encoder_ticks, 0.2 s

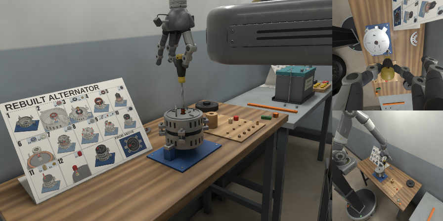R joints 27 26 -13 119 0 41 -33, 419 -290 313, 0 0 -100, 90 -43 0, 25, tips 0 -25 175, 30 97 176, 0 23 178, -30 102 173. Torso joints 982. Base. Camera 21 530 433, 47 -82 -31, -88 -48 -7
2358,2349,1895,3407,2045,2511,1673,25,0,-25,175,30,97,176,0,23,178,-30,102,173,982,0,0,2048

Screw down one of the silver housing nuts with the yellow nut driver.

2295,2357,1822,3408,2100,2518,1912,10,0,3,163,30,95,176,0,-20,155,-30,100,174,982,0,0,2048
